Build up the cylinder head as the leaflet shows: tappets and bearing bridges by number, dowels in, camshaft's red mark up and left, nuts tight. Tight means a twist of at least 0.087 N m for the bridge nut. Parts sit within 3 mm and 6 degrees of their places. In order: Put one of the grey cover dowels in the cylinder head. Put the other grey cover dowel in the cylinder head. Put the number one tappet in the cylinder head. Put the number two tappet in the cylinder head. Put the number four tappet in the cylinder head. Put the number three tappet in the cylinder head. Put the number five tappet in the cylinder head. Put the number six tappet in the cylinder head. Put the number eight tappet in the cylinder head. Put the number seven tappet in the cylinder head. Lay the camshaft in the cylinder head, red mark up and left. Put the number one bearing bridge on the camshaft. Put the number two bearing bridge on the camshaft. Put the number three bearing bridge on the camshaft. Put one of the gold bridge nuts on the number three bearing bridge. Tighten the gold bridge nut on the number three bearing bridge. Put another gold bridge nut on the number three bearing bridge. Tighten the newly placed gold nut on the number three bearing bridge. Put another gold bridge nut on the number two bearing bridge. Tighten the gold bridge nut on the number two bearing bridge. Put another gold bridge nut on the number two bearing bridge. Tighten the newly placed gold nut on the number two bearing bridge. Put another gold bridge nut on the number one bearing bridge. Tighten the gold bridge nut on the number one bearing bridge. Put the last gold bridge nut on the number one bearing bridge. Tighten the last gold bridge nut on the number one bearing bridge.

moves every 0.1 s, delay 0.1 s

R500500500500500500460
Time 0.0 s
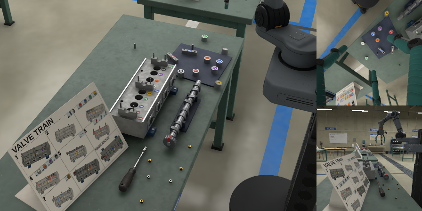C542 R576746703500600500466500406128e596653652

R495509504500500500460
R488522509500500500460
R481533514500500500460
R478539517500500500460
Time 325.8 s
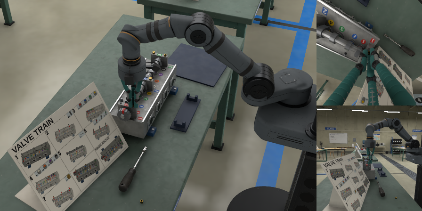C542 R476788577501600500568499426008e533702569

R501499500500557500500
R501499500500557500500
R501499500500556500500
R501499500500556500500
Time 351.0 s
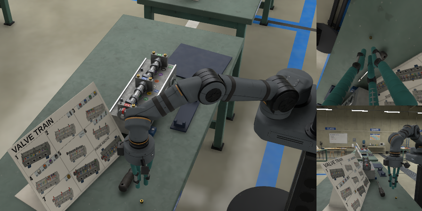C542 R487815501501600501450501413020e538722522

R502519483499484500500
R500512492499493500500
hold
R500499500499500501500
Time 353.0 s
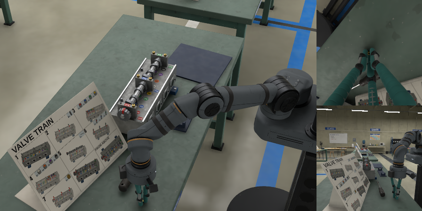C542 R487828494500600500469500405009e537732517

hold
hold
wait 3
R498486508500493500500
R496472517500485500500
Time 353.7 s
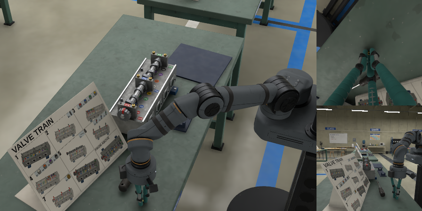C542 R487828495501600500471500404008e537730518

R493468528500476499500
R491471536500469499500
R490472540500466499500
R491472540501466499500
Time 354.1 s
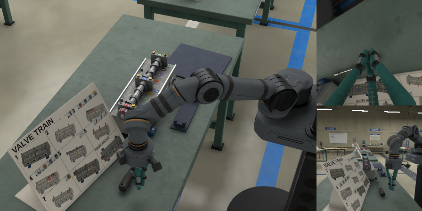C542 R483814508500600499510499401008e535718528

R491472539501466500500
R491473539500466500500
R490473540500466499500
R490473540500466499500
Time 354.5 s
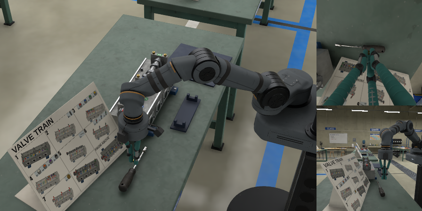C542 R479801525500600500559500419008e533709540

R490473539500465499500
R491473539500465500500e495493526
R490475539500465500500
R490477539501466500500
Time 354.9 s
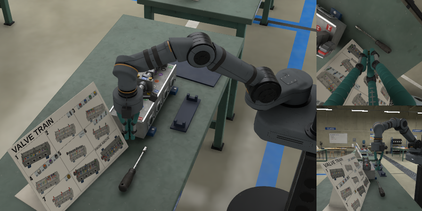C542 R475791541500600499589499454008e532705549

R490480540501466500500
R490484539500466500500
R490489539500465500500
R490496539500465500500
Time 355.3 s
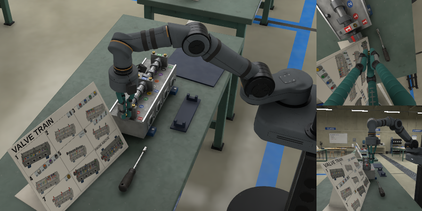C542 R469781560500600500599500512008e527705565

R490503539500466500500
R490507538500467500500
R492511532500472500500
R494512523500479500500
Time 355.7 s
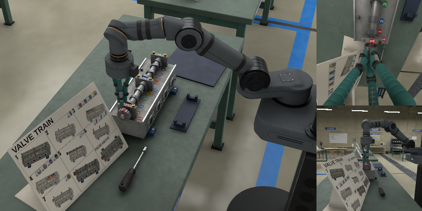C542 R465782577501600500581499559008e523710577

R496508511500489501500
hold
hold
R500499500500500500500
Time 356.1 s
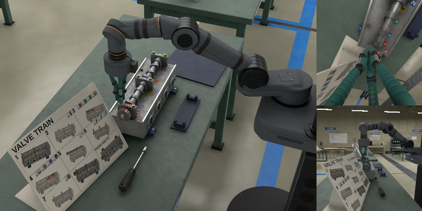C542 R464786581500600500572500570008e522711579

hold
hold
R500503500500506500500
R500506500500511500500
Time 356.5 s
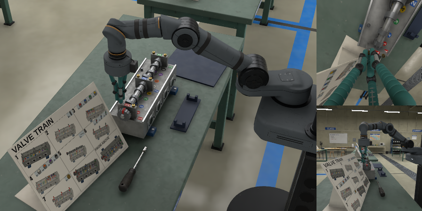C542 R464785581501600500572500570008e522711579

R500507500500508500500
R500506500500505500500
R500503500500515500500
R500501500500530500500
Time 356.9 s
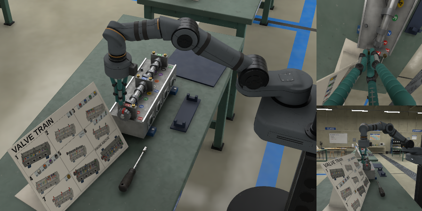C542 R464788581501600500580500560008e522711579

R500501500500543500500e499504493
R500501500500552500500
R500501500501557500500
R500501500500558499500
